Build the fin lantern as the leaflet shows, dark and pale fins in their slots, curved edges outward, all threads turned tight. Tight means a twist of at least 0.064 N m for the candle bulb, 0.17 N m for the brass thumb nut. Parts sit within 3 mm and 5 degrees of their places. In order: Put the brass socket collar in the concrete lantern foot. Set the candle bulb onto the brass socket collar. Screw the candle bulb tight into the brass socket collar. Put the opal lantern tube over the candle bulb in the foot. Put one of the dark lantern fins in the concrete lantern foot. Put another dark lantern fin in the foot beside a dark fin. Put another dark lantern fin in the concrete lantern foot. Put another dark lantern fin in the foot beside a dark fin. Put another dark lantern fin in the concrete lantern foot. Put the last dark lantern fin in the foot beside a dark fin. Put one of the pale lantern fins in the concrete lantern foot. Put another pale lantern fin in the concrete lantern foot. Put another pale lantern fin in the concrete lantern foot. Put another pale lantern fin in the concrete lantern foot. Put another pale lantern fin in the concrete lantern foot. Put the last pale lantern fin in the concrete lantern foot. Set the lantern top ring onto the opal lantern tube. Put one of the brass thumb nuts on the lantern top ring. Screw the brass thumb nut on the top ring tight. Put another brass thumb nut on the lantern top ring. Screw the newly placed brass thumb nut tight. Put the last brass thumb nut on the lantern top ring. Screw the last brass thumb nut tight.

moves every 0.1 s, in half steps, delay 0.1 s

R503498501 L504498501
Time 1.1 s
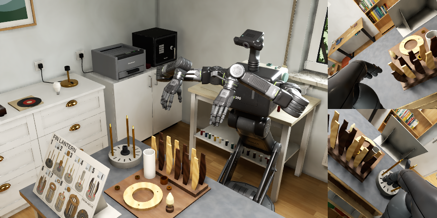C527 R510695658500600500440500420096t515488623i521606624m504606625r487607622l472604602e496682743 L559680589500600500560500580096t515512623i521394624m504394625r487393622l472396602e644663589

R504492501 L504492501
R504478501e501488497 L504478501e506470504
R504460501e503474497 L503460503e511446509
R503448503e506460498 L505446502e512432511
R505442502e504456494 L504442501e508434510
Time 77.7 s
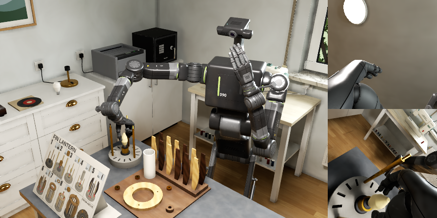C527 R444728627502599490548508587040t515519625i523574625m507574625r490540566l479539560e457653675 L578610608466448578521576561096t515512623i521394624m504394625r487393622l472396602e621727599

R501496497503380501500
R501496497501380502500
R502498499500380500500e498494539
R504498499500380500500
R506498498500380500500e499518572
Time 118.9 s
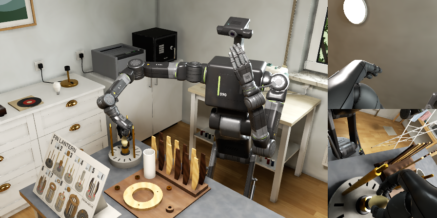C527 R444729627492600495597507478025t520526624i524563625m506568626r490543555l478542551e458658696 L578610608466448578521576561096t515512623i521394624m504394625r487393622l472396602e621727600

Rt496492500r500498507l501498506
Rt497498500i500505500r500500504l500499504
Ri500499500r500500503l500500503
Rr500500502l500500502
Rr500500502
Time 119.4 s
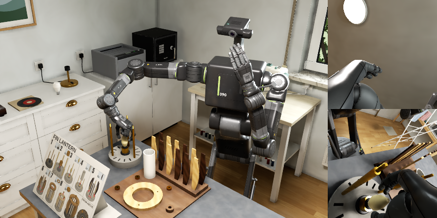C527 R444729627491600495597507478044t515517624i524577625m506576625r490541564l478540558e458658696 L578610608466448578521576561096t515512623i521394624m504394625r487393622l472396602e621727600

Rr500500502
Rr500500502l500500501
hold
Rr500499501
R503494501r500499501l501499501
R502468499
R502434499
R504406499
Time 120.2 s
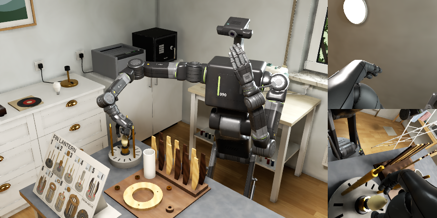C527 R444724627491599495597507478044t515517624i524577625m506576625r490540566l479539559e458657697 L578610608466448578521576561096t515512623i521394624m504394625r487393622l472396602e621727600

R504392499
R502388499
R505392496502500499500t500498500i500502500m500503500
R520426478502498499500
R536466458503496497500t500497500i500503500e497480467
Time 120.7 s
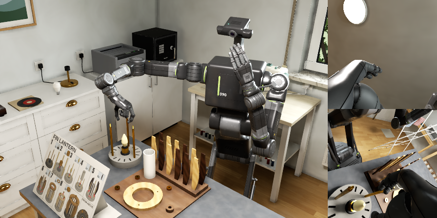C527 R445700626491599495597507478046t515516624i524577625m506578625r490540566l479539559e458655698 L578610608466448578521576561096t515512623i521394624m504394625r487393622l472396602e621727600

R549502445503494497500t500496500i500504500m500503500e495482460
R551520440503494497500t500497500i500503500e493494456
R553530439502492495500t500495500i500505500m500505500e495498449
R553532439502492495500t500498500i500502500m500502500
R554530441501494497500t500494500i500506500m500506500
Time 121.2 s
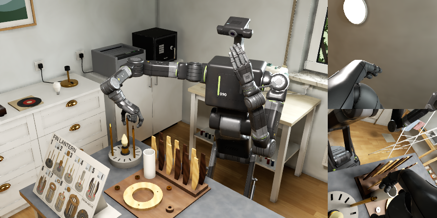C527 R457702612495600497599504484056t515511624i524583625m506583625r490540566l479539559e457652688 L578610608466447578521576561096t515512623i521394624m504394625r487393622l472396602e621727600

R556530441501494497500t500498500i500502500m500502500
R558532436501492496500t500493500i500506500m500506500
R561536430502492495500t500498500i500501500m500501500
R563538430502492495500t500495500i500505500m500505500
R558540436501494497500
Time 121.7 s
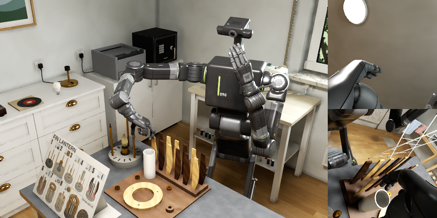C527 R471711596499600500600501490067t515506624i524588625m506588625r490540566l479539559e457652671 L578610608466448578521576561096t515512623i521394624m504394625r487393622l472396602e621727600

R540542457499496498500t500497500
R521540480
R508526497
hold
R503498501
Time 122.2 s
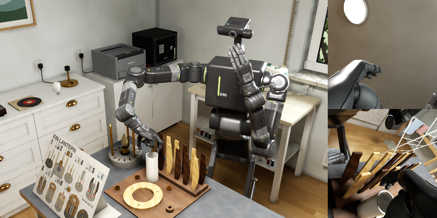C527 R478721588500600500600500493073t515503624i524591625m506591625r490540566l479539559e459656660 L578610608466448578521576561096t515512623i521394624m504394625r487393622l472396602e621727600

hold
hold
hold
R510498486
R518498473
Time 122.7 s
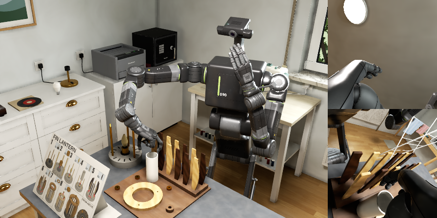C527 R479721587500600500600500493073t515503624i524591625m506591625r490540566l479539559e460656659 L578610608466448578521576561096t515512623i521394624m504394625r487393622l472396602e621727600

R522498467
R520496472
R513498483
R507498496500500500500
R503498501
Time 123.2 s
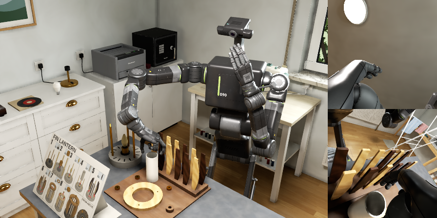C527 R482721581500600500600500493073t515503624i524591625m506591625r490540566l479539559e461657654 L578610607466447578521576561096t515512623i521394624m504394625r487393622l472396602e621727600

hold
hold
R503514501
R502530499
R502536499
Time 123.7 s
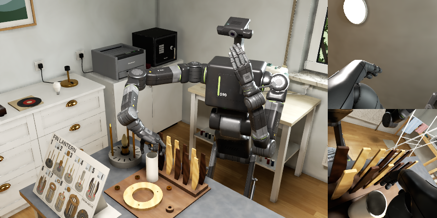C527 R482723581500600500600500493073t515503624i524591625m506591625r490540566l479539559e461657654 L578610608466448578521576561096t515512623i521394624m504394625r487393622l472396602e621727600

R502530499
R503518503e501502497
hold
R503496501
Rt500504500i500496500m500497500
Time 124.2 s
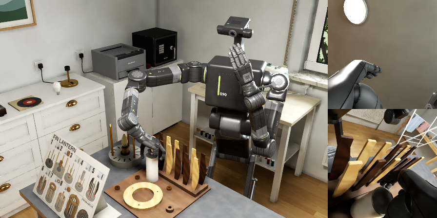C527 R482728581500600500600500493073t515503624i524591625m506591625r490540566l479539559e462659652 L578610608466447578521576561096t515512623i521394624m504394625r487393622l472396602e621727601

Rt500506500i500494500m500495500
Ri500494500m500495500
Rt500505500i500494500m500495500
Rt500505500i500494500m500495500
Rt500505500i500495500m500495500
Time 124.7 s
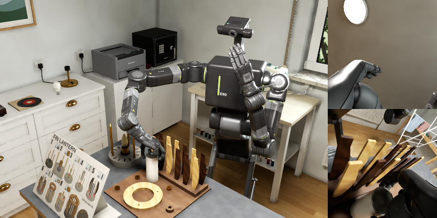C527 R482728581500600500600500493060t515509624i524584625m506585625r490540566l479539559e462659652 L578610608466447578521576561096t515512623i521394624m504394625r487393622l472396602e621727601

Rt500504500i500495500m500495500
Rt500499500i500495500m500495500
Ri500500501m500495500
Rt500504500i500499500m500499500
Rt501512500i500498500m500499500r500500498l500500498
Rt501518498i499493499m500497499r500500497
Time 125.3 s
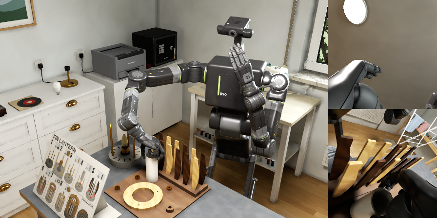C527 R482728581500600500600500493054t515510624i524579626m506579625r490540566l479539559e462659652 L578610608466448578521576561096t515512623i521394624m504394625r487393622l472396602e621727601

R503494501t501516498m500495499l501500497
R503482501i499491499m500492498r500500497l501501497
R503466501r500500497
R503460501r500500497l500500498
R504464501r500500497l500500498
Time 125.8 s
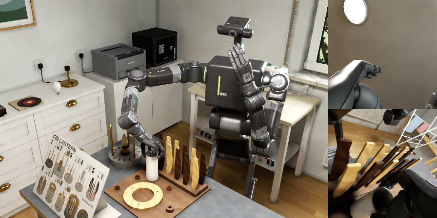C527 R482724581500600500600500493051t515513624i524579625m506580625r490540562l479540555e462657653 L578610608466447578521576561096t515512623i521394624m504394625r487393622l472396602e621727601

R504476501
Rt500515498m500493499r500501497l500501498
hold
hold
Rt501515498r499501498l500501498
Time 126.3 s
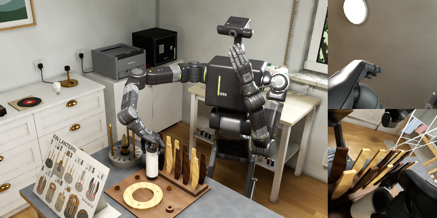C527 R482721581500600500600500493051t515513624i524579625m506580625r490541558l479540553e462656653 L578610608466448578521576561096t515512623i521394624m504394625r487393622l472396602e621727601

hold
Re499512503
Rr500502499e499526503
Re499534503
Re499534504
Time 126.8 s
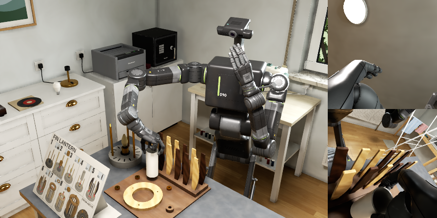C527 R482721581500600500600500493051t515513624i524579625m506580625r490542556l478541551e461659654 L578610608466448578521576561096t515512623i521394624m504394625r487393622l472396602e621727600

Re501538502
Re502540506
Re503538503
Re504536501
hold
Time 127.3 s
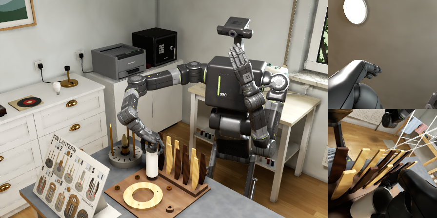C527 R482721581500600500600500493051t515513624i524579625m506580625r490543556l478541551e462668655 L578610608466448578521576561096t515512623i521394624m504394625r487393622l472396602e621727600

hold
hold
R496468501500504500500
R488440502500510500500
R470418506501524502500
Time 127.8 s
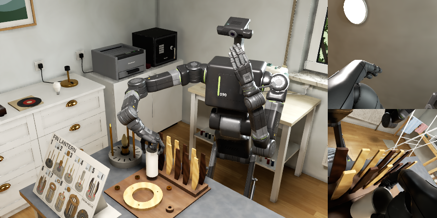C527 R482719581500600500600500492051t515513624i524579625m506580625r490543556l478541551e462670655 L578610608466448578521576561096t515512623i521394624m504394625r487393622l472396602e621727600

R455412509501536502500
R444406511500542500500
R441408512500544500500
R436414518500546500500
R433424525500548500500
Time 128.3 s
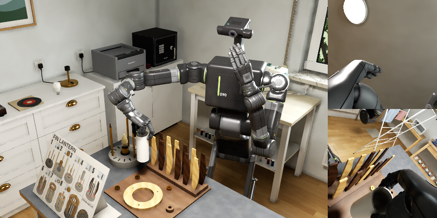C527 R468696583500600500591500459051t515513624i524579625m506580625r490543556l478541551e458660664 L578610608466448578521576561096t515512623i521394624m504394625r487393622l472396602e621727600

R425448541500548500500
R422470556500548500500
R428486573501546502500
R443492587499544503500
R462494598499546503500t502515498
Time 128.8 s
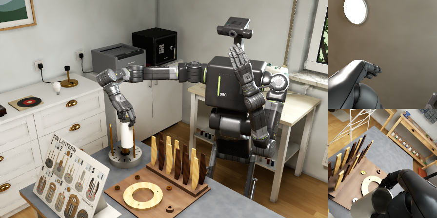C527 R450686594500600501570500428051t515513624i524579625m506580625r490543556l478541551e457657678 L578610608466448578521576561096t515512623i521394624m504394625r487393622l472396602e621727600

R477492605500546500500
R492488606500544500500
R503488601500540500500
R505496576500532500500
R504508549500520500500
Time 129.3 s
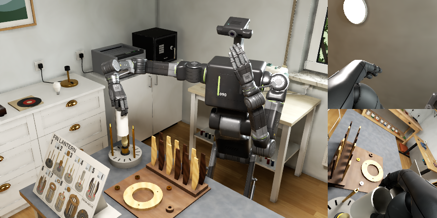C527 R444685622499600500534500406051t516513624i524579625m506580625r490543556l478541551e463656714 L578610608466448578521576561096t515512623i521394624m504394625r487393622l472396602e621727600

R503510520502510499500
R501504504
R501498497
hold
hold
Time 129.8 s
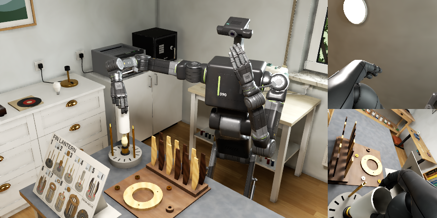C527 R444687627500600501528501404051t516513624i524579625m506580625r490543556l478541551e465655717 L578610608466448578521576561096t515512623i521394624m504394625r487393622l472396602e621727600

hold
hold
R501498497
hold
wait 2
R501522496
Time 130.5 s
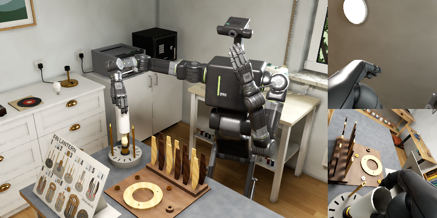C527 R444686627500600500528501404051t516513624i524579625m506580625r490543556l478541551e465655717 L578610608466448578521576561096t515512623i521394624m504394625r487393622l472396602e621727600

R499546492498500501500
R500566494
R501568496
R502570499
R502566499
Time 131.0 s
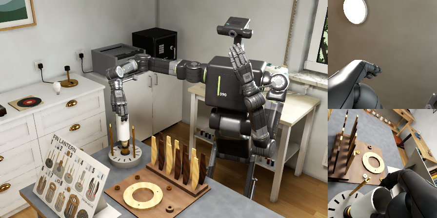C527 R444700625500600500528500404051t516513624i524579625m506580625r490543556l478541551e465655718 L578610608466448578521576561096t515512623i521394624m504394625r487393622l472396602e621727600

R504556499
R504544499500500500500
R501536497
R502532499
R502520499t500515498
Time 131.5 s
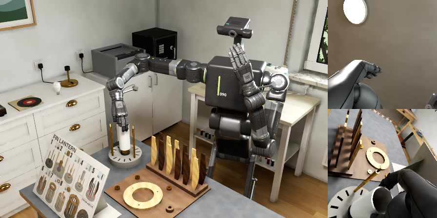C527 R444713626500600500528500404051t516513624i524579625m506580625r490543556l478541551e465655718 L578610608466448578521576561096t515512623i521394624m504394625r487393622l472396602e621727600

hold
hold
hold
R503506501
R503514501
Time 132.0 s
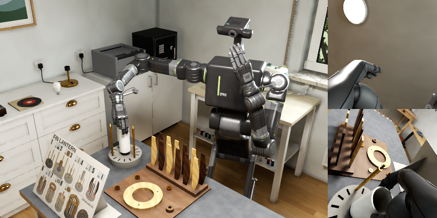C527 R444715626500600500528500404051t515513624i524579625m506580625r490543556l478541551e465655718 L578610608466448578521576561096t515512623i521394624m504394625r487393622l472396602e621727600

R503518501
R502514499
R502508499
hold
hold
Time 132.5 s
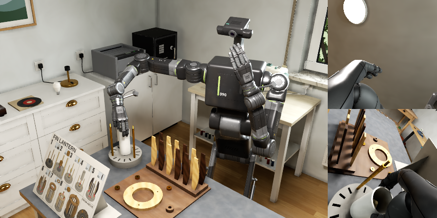C527 R444719626500600500528500404051t515513624i524579625m506580625r490543556l478541551e465656717 L578610608466448578521576561096t515512623i521394624m504394625r487393622l472396602e621727600

hold
R502502499
R502508499t500511499i499494499m500494499
R502508499t500504500i500498500m500498500
Rt500499500i500501500m500501500
Rt500499500i500502500m500502500
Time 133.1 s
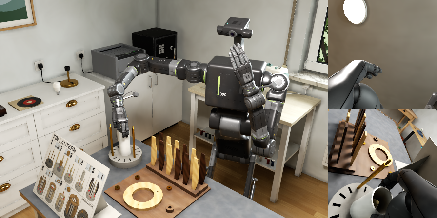C527 R444721626500600500528500404052t515512624i524579625m506580625r490543556l478541551e465656717 L578610608466448578521576561096t515512623i521394624m504394625r487393622l472396602e621727600

Rt500499500i500502500m500502500
Rt500498500i500503500m500503500
Rt500495500i500506500m500505500r500499501l500499501
Rt500495500m500505500r500499502l501497503
Rm500504500r500498506l500498505
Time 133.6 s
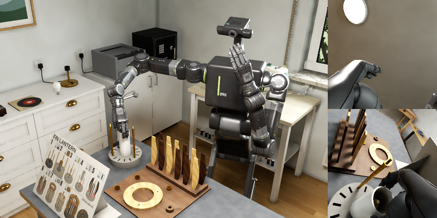C527 R444721626500600500528500404061t515508624i524585626m506585625r490542556l478541551e465656717 L578610608466448578521576561096t515512623i521394624m504394625r487393622l472396602e621727600

Rt500499500r500499504
Rr500497504l500500503
Rr500498503l500501503
Rr500499503
Rr500500502l501500502
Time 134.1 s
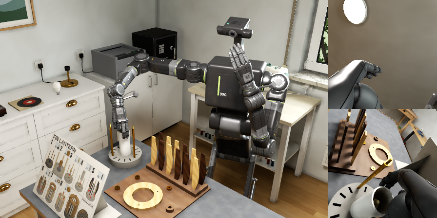C527 R444721626500600500528500404066t515506624i524587625m506587625r490539563l478539557e465656717 L578610608466448578521576561096t515512623i521394624m504394625r487393622l472396602e621727600

Rr500500502
Rr500501502l501500501
R502484499l500500501
R502462499
R504436499
R504418499e501504508
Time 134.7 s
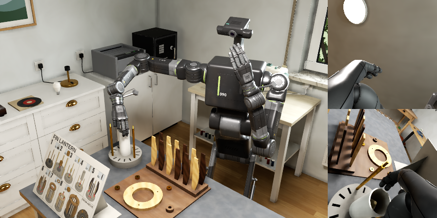C527 R444716626500600500528500404066t515506624i524587625m506587625r490540566l479539559e465655718 L578610608466448578521576561096t515512623i521394624m504394625r487393622l472396602e621727600

R504410499
R502408499
R502418499
R501434497
R501458497
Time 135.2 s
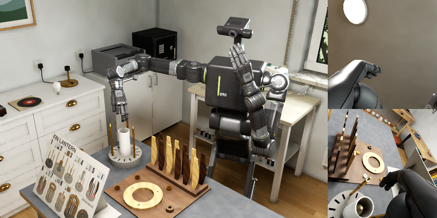C527 R444694626500600499528500404066t515506624i524587625m506587625r490540566l478539559e465656718 L578610608466448578521576561096t515512623i521394624m504394625r487393622l472396602e621727600

hold
hold
R502498499
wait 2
Rt500498500i498503500m500495499
Rt500492501i496509501m499478490
Rt500486500i494512500m499463472
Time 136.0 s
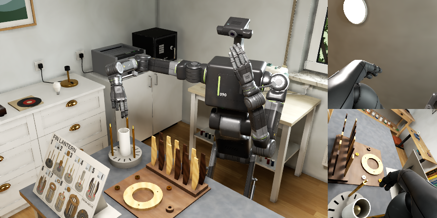C527 R444691626500600500528500404066t515506624i524587625m506587625r490540566l478539559e465656718 L578610608466448578521576561096t515512623i521394624m504394625r487393622l472396602e621727600

Rt501485498i494515498m500463459
Rt501489498i495510498m502478461
Rm502492476
Rm500499491
Rm500500497
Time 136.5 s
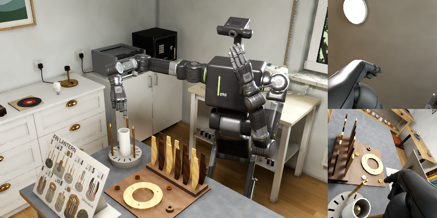C527 R444691626500600500528500404071t515488623i516605624m506544578r490540566l478539559e465656718 L578610608466448578521576561096t515512623i521394624m504394625r487393622l472396602e621727600

R504494499500498500500
R504478499500488500500
R501460497500474500500m500500499
R501464497500450500500
R501478497502424499500
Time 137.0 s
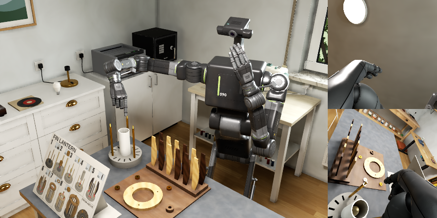C527 R444686626500600499545500411071t516488623i515604624m506544574r490540566l478539559e463656713 L578610608466448578521576561096t515512623i521394624m504394625r487393622l472396602e621727600

R501488497502410499500
R503488497500406500500
R503488497500408500500e478500412
R504488499501412502500e485492414 Le498498505
R502490499503432501500e492486435 Le496500501
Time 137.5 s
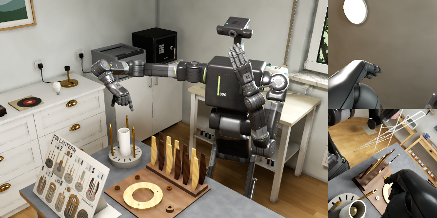C527 R444683626500600499593499462071t516487623i515604624m506544574r490540566l478539559e458657696 L578610608466447578521576561096t515512623i521394624m504394625r487393622l472396602e621727600

R502494499503454501500e498474458
R504494501503466501500e500458477 Le500500494
R504494501500468500500e502448480
R503494501500470500500e504448480
R503494501500468500500e508442480
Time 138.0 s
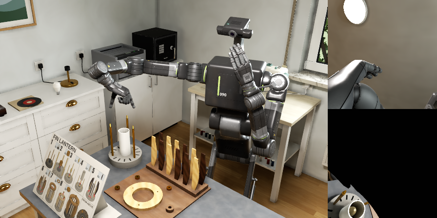C527 R444682626500600499600500501071t516487623i515604624m506544574r490540566l478539559e457649686 L578610608466448578521576561096t515512623i521394624m504394625r487393622l472396602e621727600

R503496501501462502500e512432473
R503494501501456502500e515430465
R501494502503468501500
R501496502502486499500e507476485
hold
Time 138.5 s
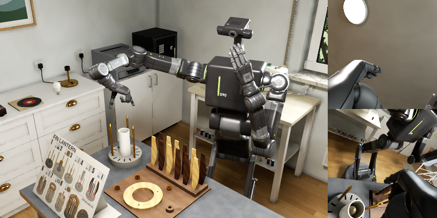C527 R444681626500600500595500530071t516487623i515604624m506544574r490540566l478539559e460634679 L578610608466447578521576561096t515512623i521394624m504394625r487393622l472396602e621727600

R503498501
hold
hold
hold
R504498501
hold
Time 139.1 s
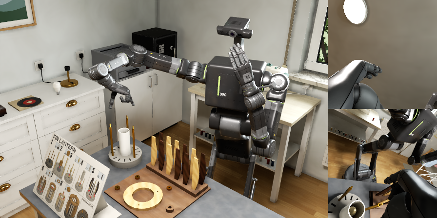C527 R444681626500600500595500530071t516487623i515604624m506544574r490540566l478539559e460633679 L578610608466448578521576561096t515512623i521394624m504394625r487393622l472396602e621727600

hold
R524498490e497508503
R546500474501498502500t500502501i500501500e497512499
R567514460501486502500e499506484
R578526450500474500500t499503501i499498501e503498467
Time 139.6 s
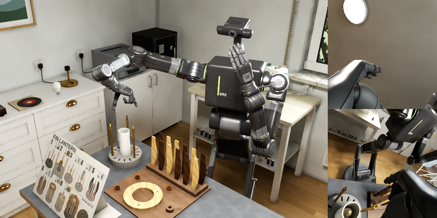C527 R449682623499600500595500532071t516488623i515604624m506544574r490540566l478539559e460634679 L578610608466448578521576561096t515512623i521394624m504394625r487393622l472396602e621727600

R575530453499460498500t500503501i500497501e505492454
R561526462499450498500t500504501i500496501
R547518471499444498500t500504501
R540516476499442498500t500508502i500495502m500500498r500500498l500500499
R533514480500442500500t500503500i500500499m500500501r500500501l501500500
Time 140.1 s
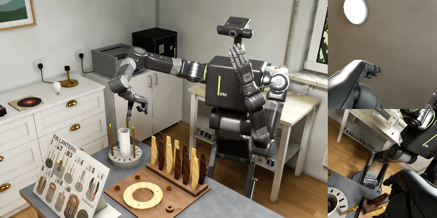C527 R465689612500600501575499566061t515494625i515597626m506544574r490540566l478539559e462633668 L578610608466447578521576561096t515512623i521394624m504394625r487393622l472396602e621727600

R532510483502442499500t500502499m500500501r500500501
R529508486502442499500i500499499m500500501r500500501l500500501
R525508487500442500500t499502499i499496500e514490466
R523506488500442500500t500505500i500495500
R521506488500442500500t500506500i500495500
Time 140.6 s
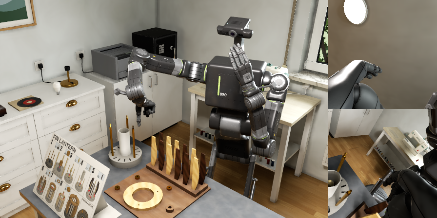C527 R472692608500600501532499595055t515498624i515594626m506544574r490540566l478539560e465631657 L578610608466447578521576561096t515512623i521394624m504394625r487393622l472396602e621727600

R521506488502442499500t500506500i500496500
R519504489503442501500t500505500i500496500
R520504491501442502500t500505500i500496500
R520504491500442500500t500505500i500496500e511488488
R520506491500442500500t500505500i500496500
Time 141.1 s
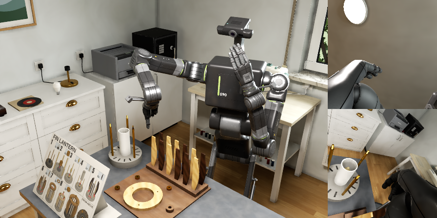C527 R477694605499600502476498597043t515507624i515587626m506544574r490540566l478539560e468629651 L578610608466447578521576561096t515512623i521394624m504394625r487393622l472396602e621727600

R520504491501442502500t500505500i500495500
R522504490501440502500t500504500i500495500
R521506488501436502500t500504500i500495500
R523508488501432502500t500503500i500495500
R525506487500428500500t500503500i500495500
